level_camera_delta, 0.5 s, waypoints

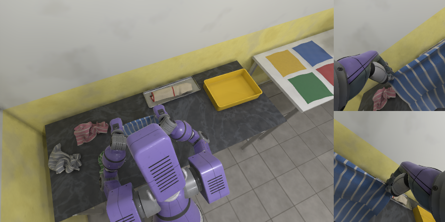R -62 1000 538, -11 94 33, -32 -34 88, 0, tips 14 42 123, 22 52 126, 4 51 125, -13 47 121. L -280 999 456, -12 94 33, 33 35 -88, 0, tips 16 -42 124, 23 -54 127, 7 -51 125, -13 -47 122. Base. Camera 1308, 0 87 49, 100 0 0

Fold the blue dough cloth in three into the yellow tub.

R475429558513501505500t505531483i496474487m501490495r500500500 L473430560513501506500t504464480i496525487m498512494r500500500 B500500500
